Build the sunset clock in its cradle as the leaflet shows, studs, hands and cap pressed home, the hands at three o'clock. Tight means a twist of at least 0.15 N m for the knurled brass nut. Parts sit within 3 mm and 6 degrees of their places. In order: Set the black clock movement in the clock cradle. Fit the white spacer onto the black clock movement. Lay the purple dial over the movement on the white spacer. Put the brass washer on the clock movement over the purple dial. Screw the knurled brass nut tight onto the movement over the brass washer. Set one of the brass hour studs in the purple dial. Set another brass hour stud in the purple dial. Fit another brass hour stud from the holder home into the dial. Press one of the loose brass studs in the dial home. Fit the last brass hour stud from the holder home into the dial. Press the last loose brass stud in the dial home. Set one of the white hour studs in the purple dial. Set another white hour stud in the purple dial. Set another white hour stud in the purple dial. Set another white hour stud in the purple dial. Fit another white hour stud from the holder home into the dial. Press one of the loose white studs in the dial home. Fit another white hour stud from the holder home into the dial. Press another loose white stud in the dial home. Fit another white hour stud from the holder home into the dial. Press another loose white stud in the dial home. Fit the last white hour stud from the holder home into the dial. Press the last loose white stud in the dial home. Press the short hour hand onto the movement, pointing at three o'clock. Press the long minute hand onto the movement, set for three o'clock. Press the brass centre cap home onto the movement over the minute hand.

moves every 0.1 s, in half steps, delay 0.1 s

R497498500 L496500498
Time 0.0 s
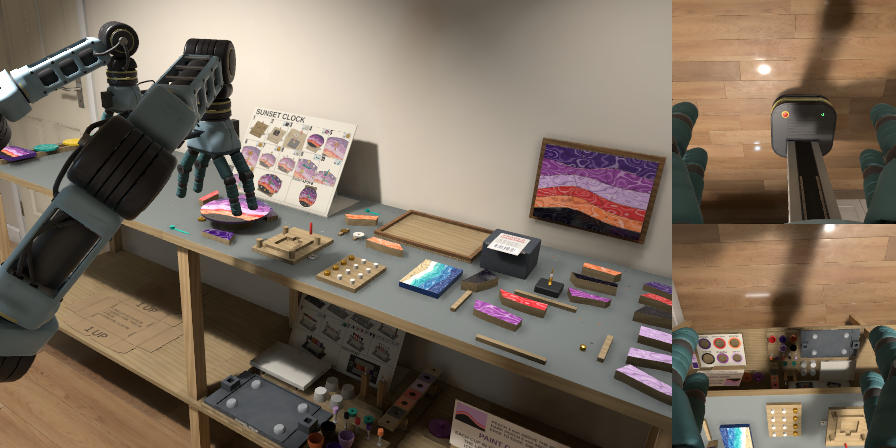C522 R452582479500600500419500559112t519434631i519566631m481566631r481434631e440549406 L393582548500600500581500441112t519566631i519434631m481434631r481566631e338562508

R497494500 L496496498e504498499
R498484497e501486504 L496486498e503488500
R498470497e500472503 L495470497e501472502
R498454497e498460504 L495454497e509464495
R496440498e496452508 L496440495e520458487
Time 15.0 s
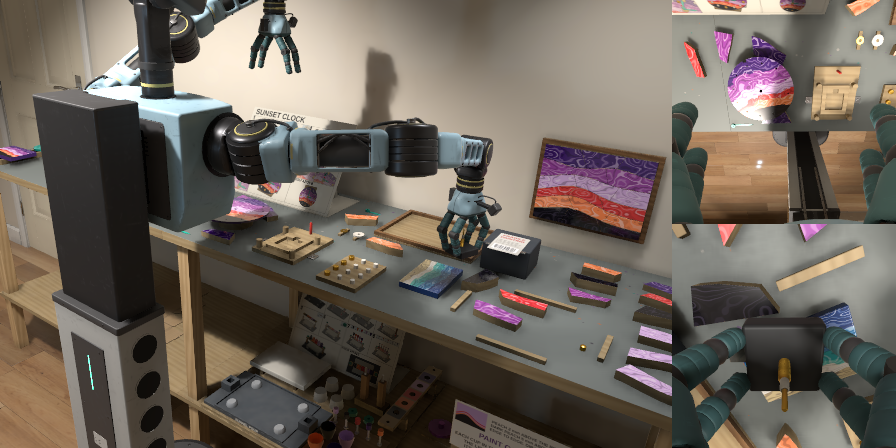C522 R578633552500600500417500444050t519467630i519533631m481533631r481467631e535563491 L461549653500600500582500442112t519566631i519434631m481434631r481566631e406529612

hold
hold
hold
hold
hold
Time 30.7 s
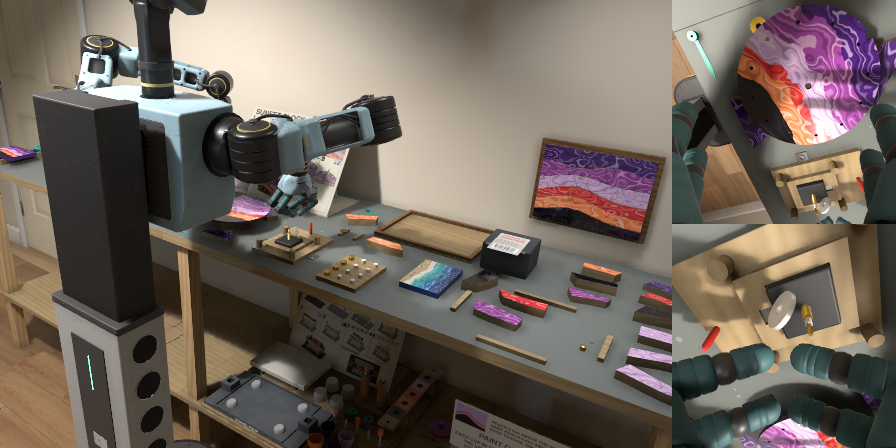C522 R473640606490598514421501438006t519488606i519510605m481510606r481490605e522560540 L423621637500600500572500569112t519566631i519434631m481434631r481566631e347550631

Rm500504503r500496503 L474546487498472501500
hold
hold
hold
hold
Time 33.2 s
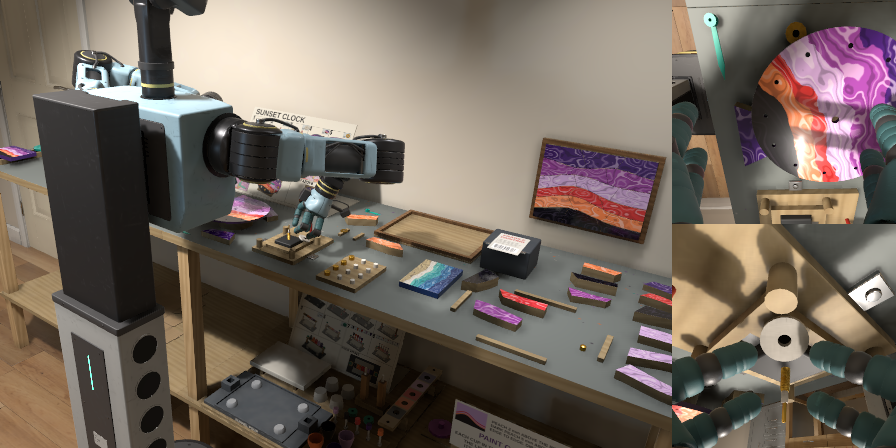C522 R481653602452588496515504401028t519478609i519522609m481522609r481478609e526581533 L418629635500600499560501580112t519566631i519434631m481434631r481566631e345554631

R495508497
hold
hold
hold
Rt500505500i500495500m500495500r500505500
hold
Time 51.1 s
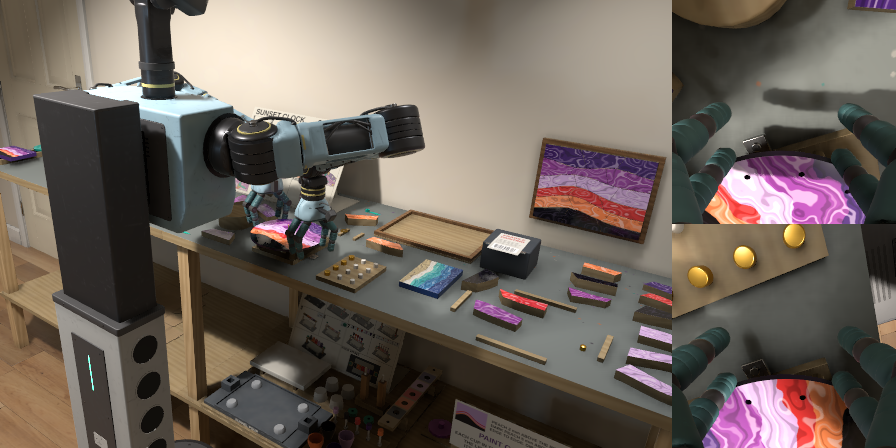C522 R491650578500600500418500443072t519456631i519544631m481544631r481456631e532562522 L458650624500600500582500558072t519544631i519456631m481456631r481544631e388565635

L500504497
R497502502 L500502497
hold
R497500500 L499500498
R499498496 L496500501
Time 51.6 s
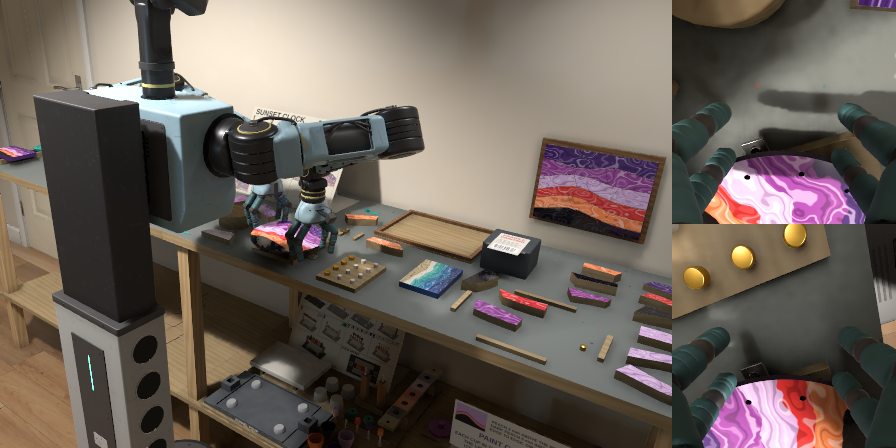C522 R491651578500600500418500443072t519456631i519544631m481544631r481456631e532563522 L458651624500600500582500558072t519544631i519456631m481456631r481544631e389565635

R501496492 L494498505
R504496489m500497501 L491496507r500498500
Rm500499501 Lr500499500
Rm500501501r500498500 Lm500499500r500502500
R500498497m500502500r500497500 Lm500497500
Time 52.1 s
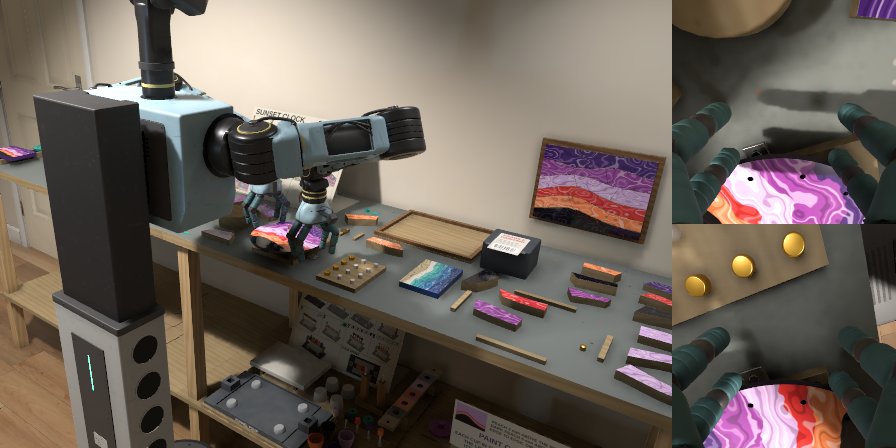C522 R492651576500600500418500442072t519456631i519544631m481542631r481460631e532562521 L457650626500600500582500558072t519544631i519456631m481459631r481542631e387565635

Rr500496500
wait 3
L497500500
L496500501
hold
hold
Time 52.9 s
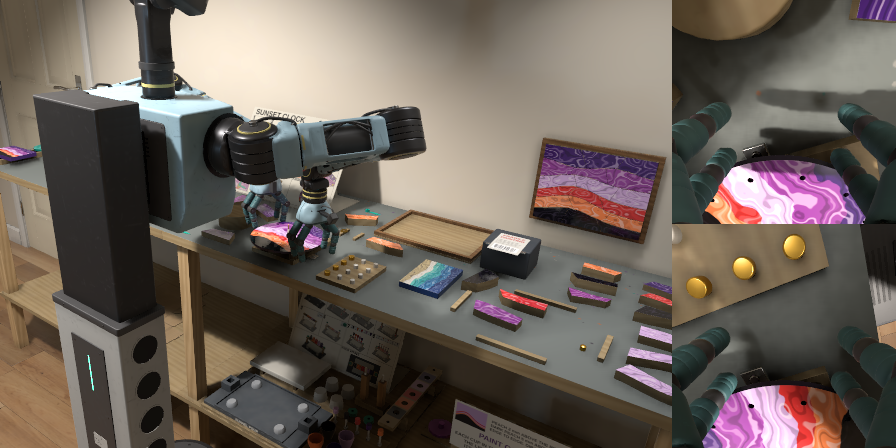C522 R492651576500600500418500442072t519456631i519544631m481544631r481456631e532562520 L457650626500600500582500558072t519544631i519456631m481456631r481544631e387565635

hold
R500500497t500502497i500497496m500497495r500503495 L499480498
R502496496t500512486i500486483m500485482r500515482 L494460499
R499478496t500515482i500485482r500515482 L472440504e467462503
R500458503500498500500t500512485i500488485m500488485r500512485 L448434508500496500500
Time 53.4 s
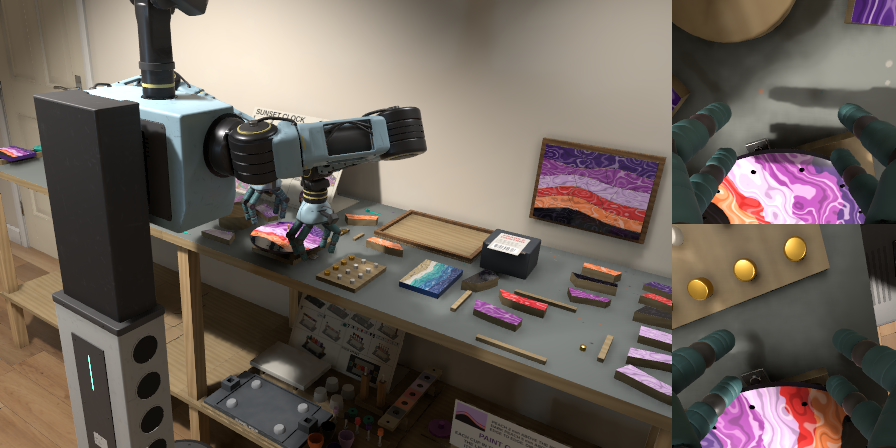C522 R492650576500600500418500442050t519467620i519533620m481532619r481468619e532562519 L455645626500600500582500558072t519544631i519456631m481456631r481544631e384562635

R508452529500486500500t500508490i500492490m500493490r500507490e495476509 L423442515500484500500
R517458558500468500500t500508494i500492493m500493494r500508494 L408454519500474500500
R524478573500434500500t500508497i500492496m500492497r500508497 L398466522498468501500
R525494577502404499500i500495499m500495499r500505499 L392470524498468501500
R528510585502384499500t500507496i500490494m500489494r500510494 L389472524498470501500
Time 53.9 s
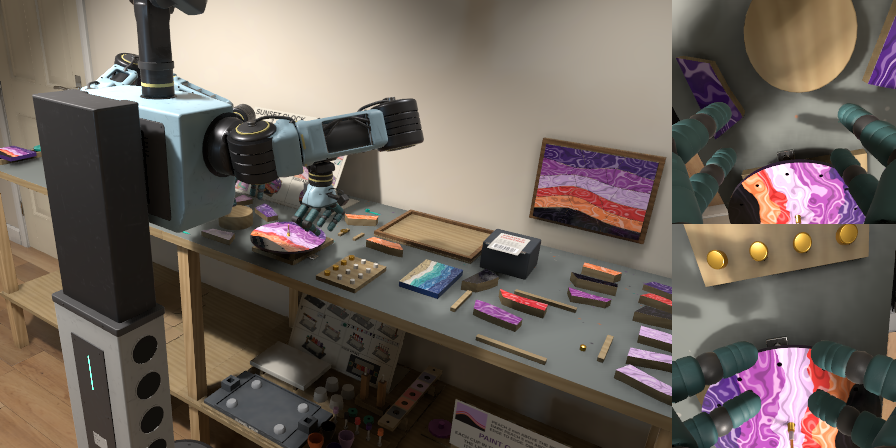C522 R496643587500600500443499418026t519480609i519521609m481521610r481479610e530559525 L436635631501600500570499571072t519544631i519456631m481456631r481544631e363556636

R533518596502376499500t500503500i500496500m500496500r500503500 L394472520498472501500
R537522608502374499500t500508495i500488492m500487492r500513492 L411478517500478503500
R540522611502372499500t500499501i500501501m500501501r500499501 L435484511500484503500
R536522604503372500500t500498502i500502502m500503502r500498502 L462492507500490503500
R533522591503376500500i500505504
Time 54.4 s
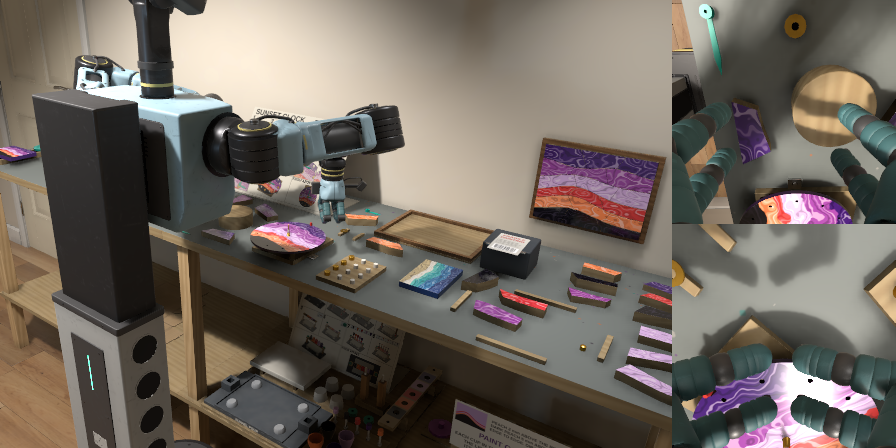C522 R504647611500600499535499406015t519484608i519515607m481514607r481486607e522567541 L418630634501600500558500581072t519544631i519456631m481456631r481544631e343558631

R529524579503390500500
R526524569504410499500
R521530555503444498500
R516532543503474498500
R510524525
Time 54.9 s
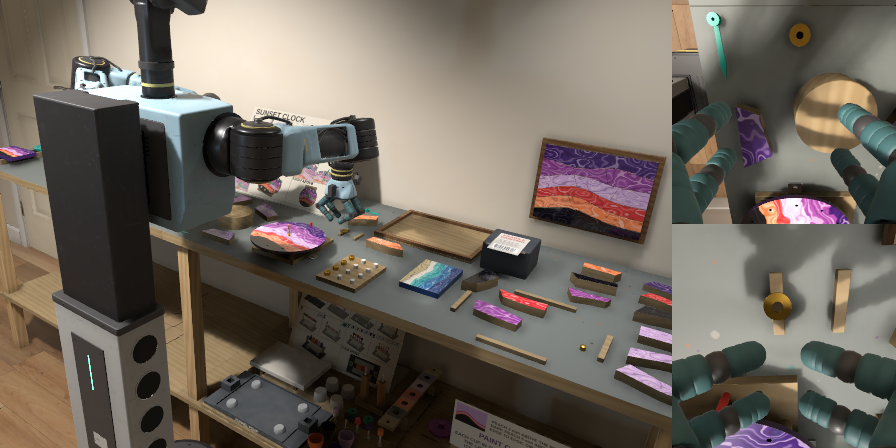C522 R509653626499600499582500443019t519482609i519517609m481517609r481483609e511576553 L418630635500600500558500582072t519544631i519456631m481456631r481544631e343558631

hold
hold
hold
hold
hold
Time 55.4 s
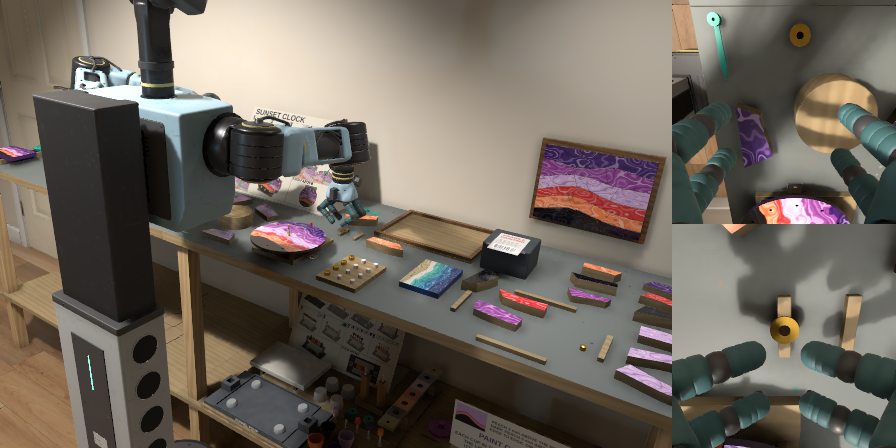C522 R510655628500600500582500443019t519482609i519517609m481517609r481483609e509577554 L418630635500600500558500582072t519544631i519456631m481456631r481544631e343558631

hold
hold
L502498496
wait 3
R499514496
R499526496
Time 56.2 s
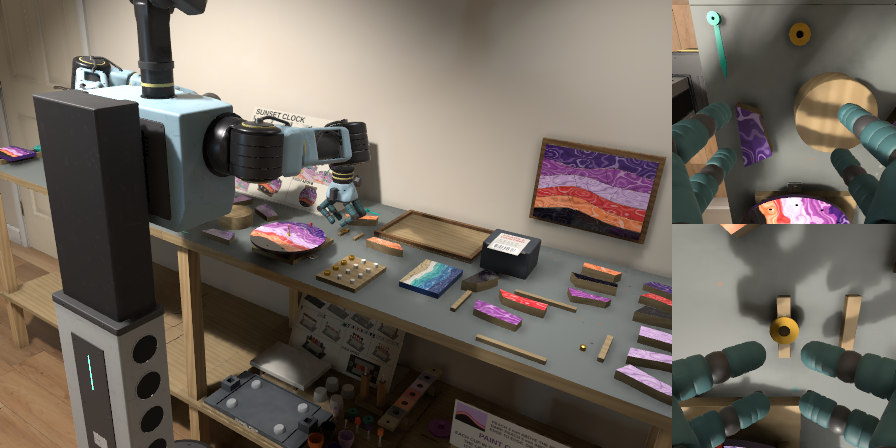C522 R510655628500600500582500443019t519482609i519517609m481517609r481483609e509577554 L418630635500600500558500582072t519544631i519456631m481456631r481544631e343558631

R499532496
R501528494
R501522494
R499516496
R500508497
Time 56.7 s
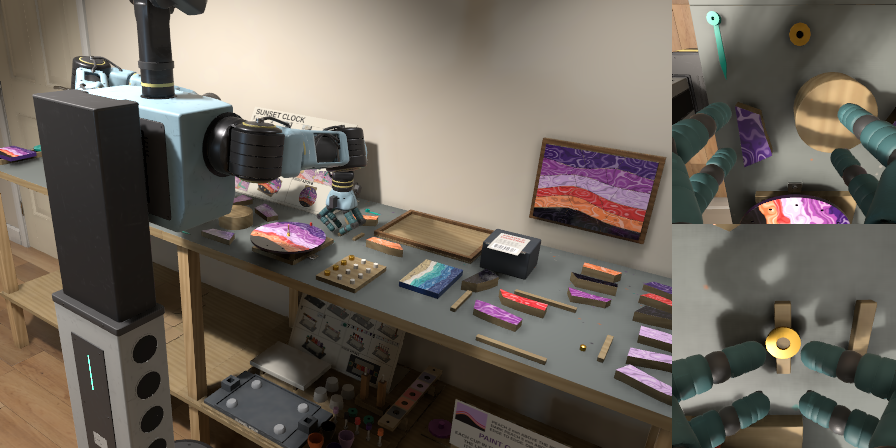C522 R510661627500600500582500443019t519482609i519517609m481517609r481483609e507581555 L418630635500600500558500582072t519544631i519456631m481456631r481544631e343558631

hold
hold
hold
Rt500505500i500495500m500495500r500505500
hold
Rt500505500i500495500m500495500r500505500
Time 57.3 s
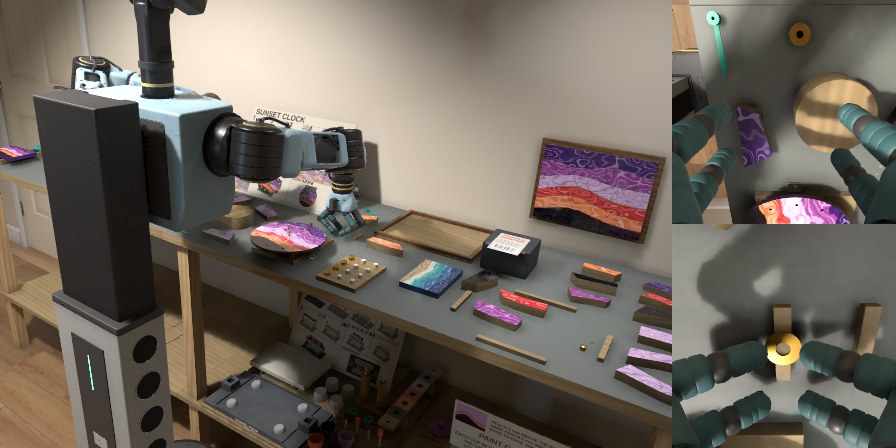C522 R510662627500600500582500443012t519486609i519514609m481514609r481486609e507581555 L418630635500600500558500582072t519544631i519456631m481456631r481544631e343558631

Rt500500499i500495500m500495500r500504500
Rt500501499i500498498m500499499r500501499
Rt500503497i500495496m500497497r500503497
Rt500505496i500494495m500496496r500504496
Rt500505497i500494496m500497497
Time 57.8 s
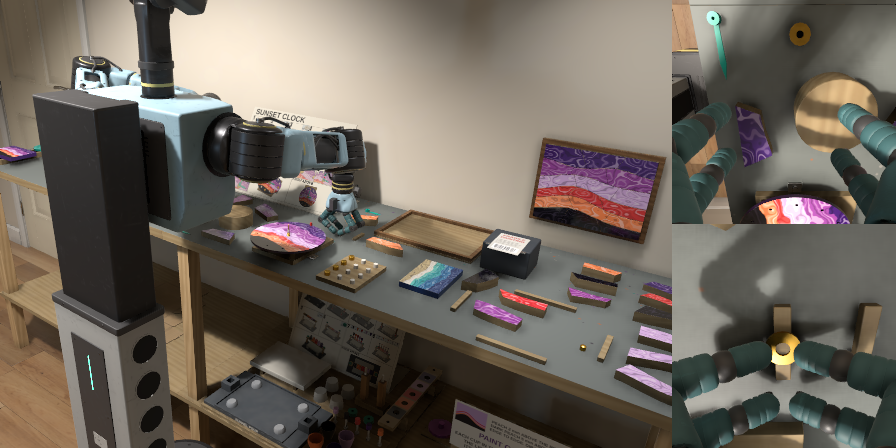C522 R510662627500600500582500443011t519486609i519513609m481510607r481491607e507581555 L418630635500600500558500582072t519544631i519456631m481456631r481544631e343558631

R499496496m500497499
R499488496m500499500r500501500
R493472491
R478454479
R457442458500482500500e547446466
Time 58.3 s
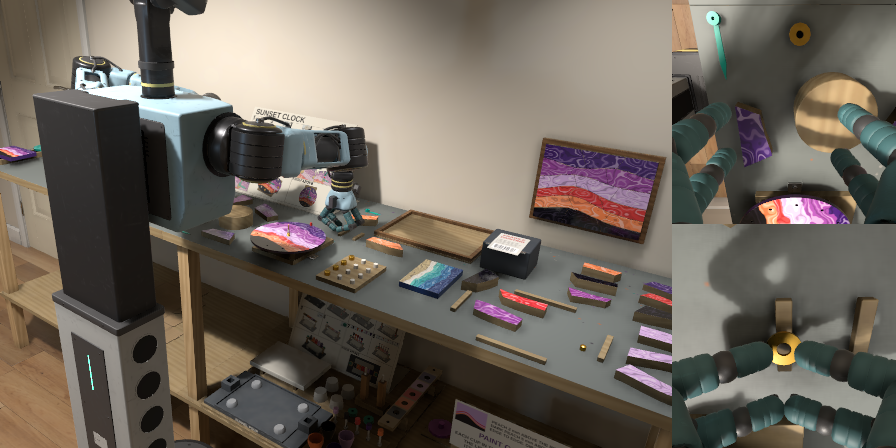C522 R508658626500600500582500443011t519486609i519514609m481508606r481492606e510578553 L418630635500600500558500582072t519544631i519456631m481456631r481544631e343558631

R430440433500452500500e553440458 L500498497
R409442414498428501500e552442453
R396448401498420501500e541448455
R394454401498420501500
R399462404497418502500
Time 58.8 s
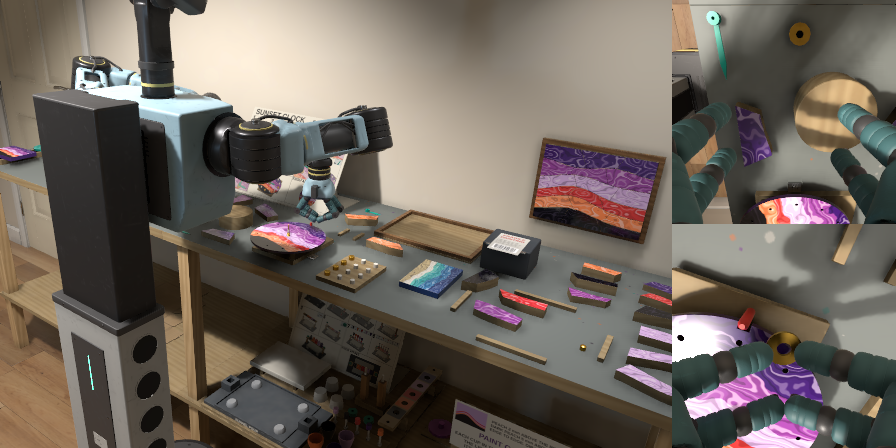C522 R489646609501600501599499487011t519486609i519514609m481508606r481493606e520565543 L418630634500600500558500582072t519544631i519456631m481456631r481544631e343558631

R413472419497430502500
R435488437
R457500458498482501500i500493495
R477504477
hold
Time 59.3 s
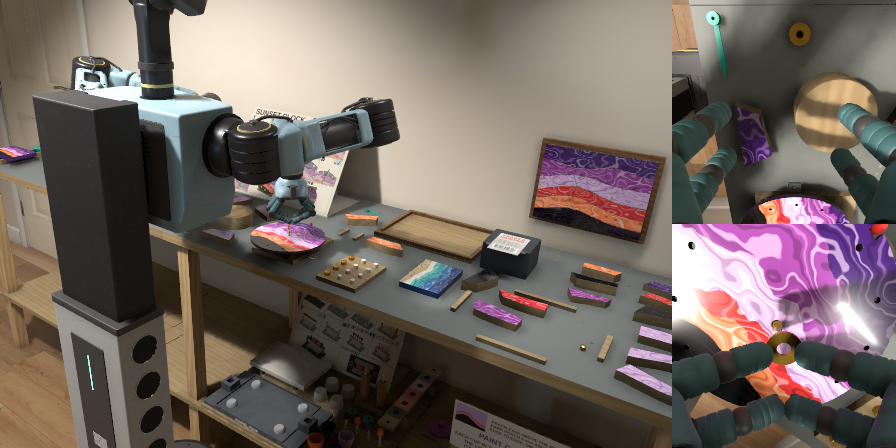C522 R476643596501600501598499518011t519486609i519514609m481508606r481493606e522562541 L418630635500600500558500582072t519544631i519456631m481456631r481544631e343558631

hold
R500498497498500501500
hold
hold
hold
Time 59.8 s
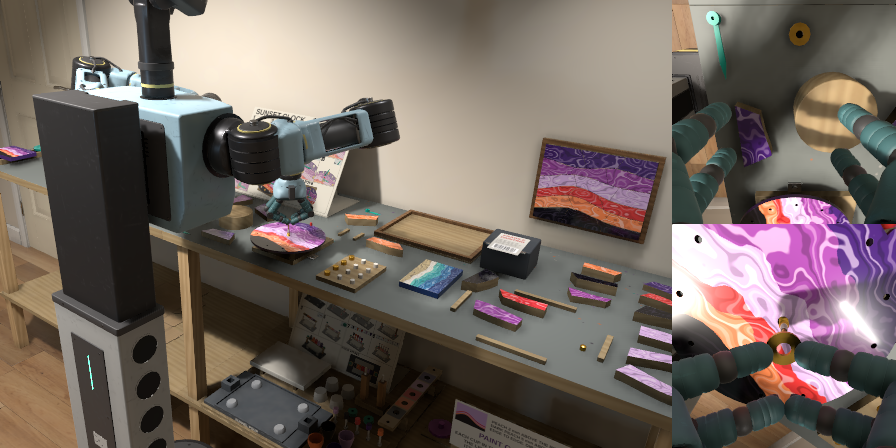C522 R475643596500600500598500518011t519486609i519514609m481508606r481493606e522563541 L418630635500600500558500582072t519544631i519456631m481456631r481544631e343558631

R499502498502500499500
R499506498502500496500
R499510498
R499512498502500496500
R502514499502500496500
R500514497
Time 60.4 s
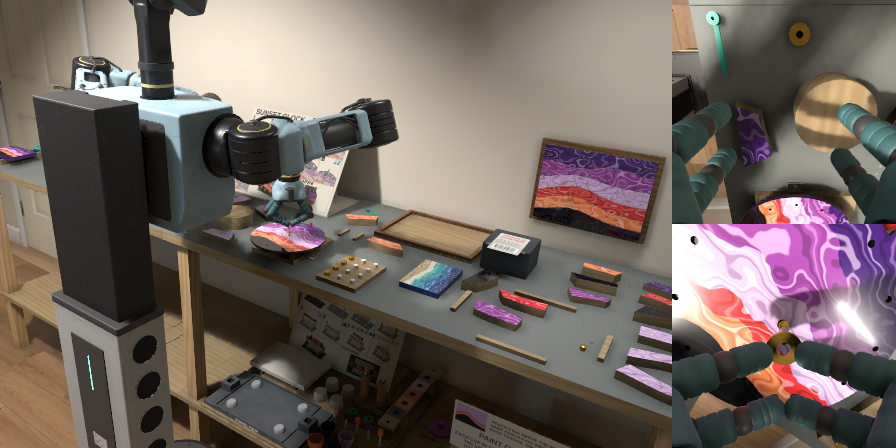C522 R475645597502600501598498518011t519486609i519514609m481508606r481493606e521563542 L418630635500600500558500582072t519544631i519456631m481456631r481544631e343558631

R500514497
R500512497
R500512497
R500512497
R500514497t500504499i500492494
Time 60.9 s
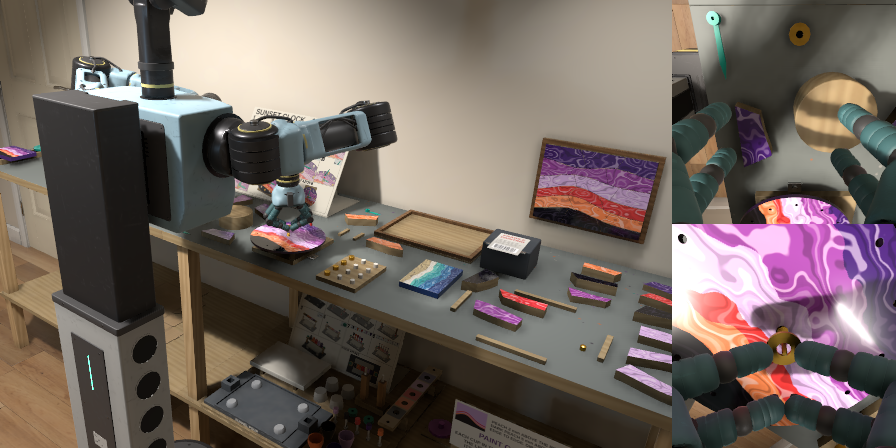C522 R475648596503600501598497518011t519486609i519514609m481508606r481493606e521565543 L418630635500600500558500582072t519544631i519456631m481456631r481544631e343558631

R500514497
R499512498
R499508498
R500504497
R500502497t500506496i500494496
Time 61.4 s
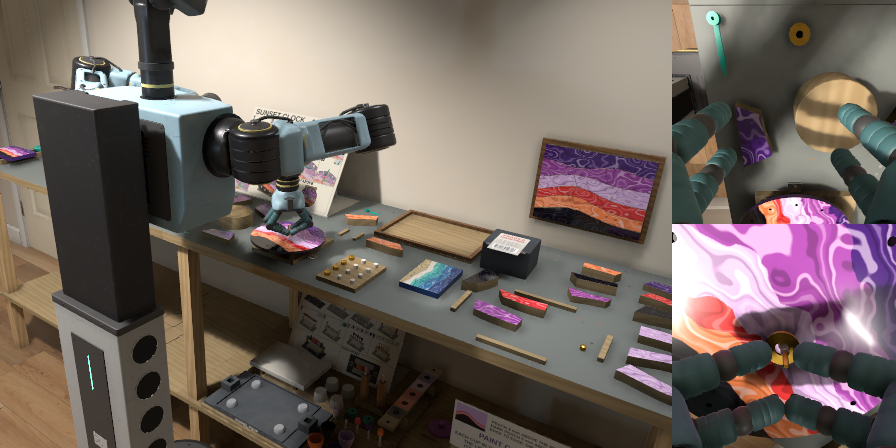C522 R475651597503600501598497518011t519486610i519513608m481508606r481493606e520566543 L418630635500600500558500582072t519544631i519456631m481456631r481544631e343558631

R500502497
hold
R500502497
hold
R500502497
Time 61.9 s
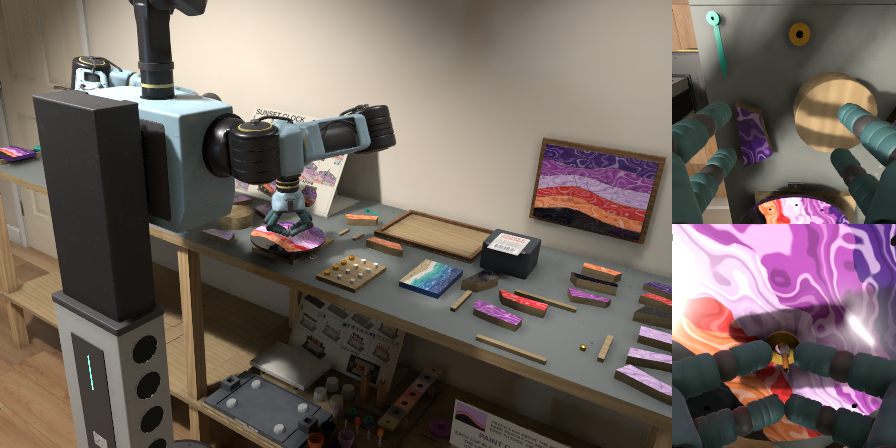C522 R475652596503600501598497518011t519486610i519513608m481508606r481493606e520566543 L418630635500600500558500582072t519544631i519456631m481456631r481544631e343558631

R500504497
R500506497
R499508498
R499508498
R499506498
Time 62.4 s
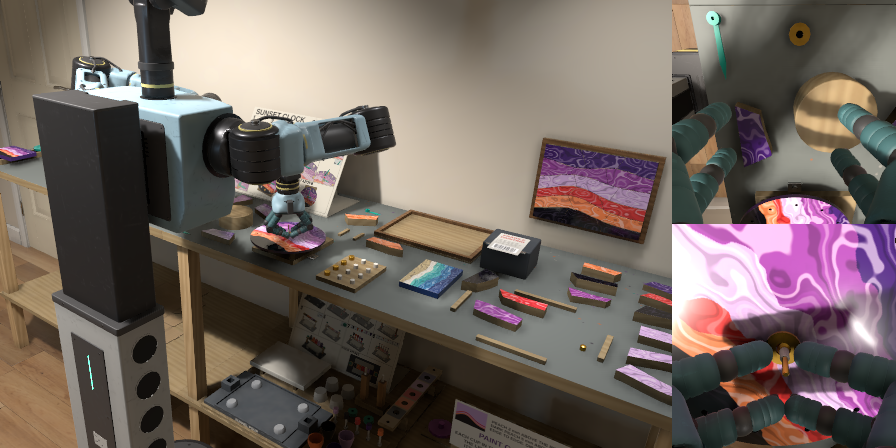C522 R475653596503600501598497518011t519486610i519513608m481508606r481493606e520567544 L418630635500600500558500582072t519544631i519456631m481456631r481544631e343558631

R500504497
R500502497
hold
hold
Rt500502498i500496498 L498504501499496498500t500493491i500512485m500512485r500488485
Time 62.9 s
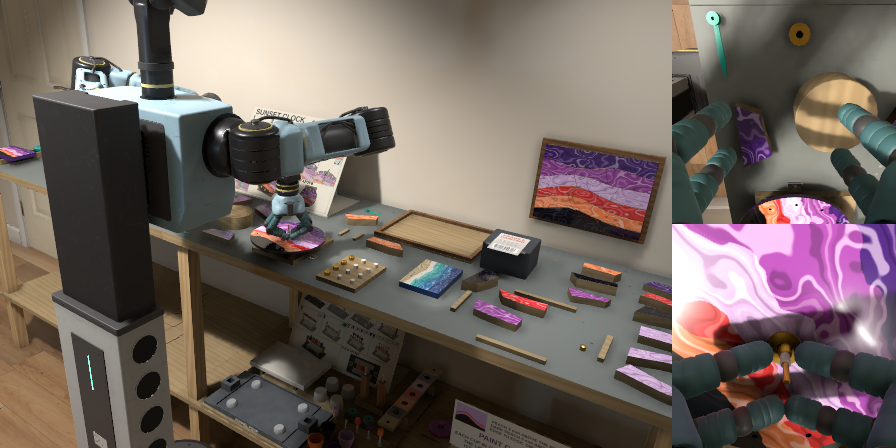C522 R475654597503600501598497518011t519487610i519514609m481508606r481493606e520567544 L418630635500600500558500582072t519544631i519456631m481456631r481544631e343558631

R500498497t500500501i500499500 L497512505500492497500t500485482i500515482m500515482r500485482
Rt500498500i500502500m500502500r500498500 L495522509499486496500t500486483i500513483m500513483r500487483
R500494497t500495500i500504500m500504500r500496500 L493530513498482494500t500490487i500508488m500508488r500492488
R500478497t500496500m500506501r500494501 L490536516497478492500t500492493i500507493m500508493r500493493
R502456496t500498500i500502500m500506502r500494502 L489538519498474491500t500492496i500508496m500508496r500492496e489514496
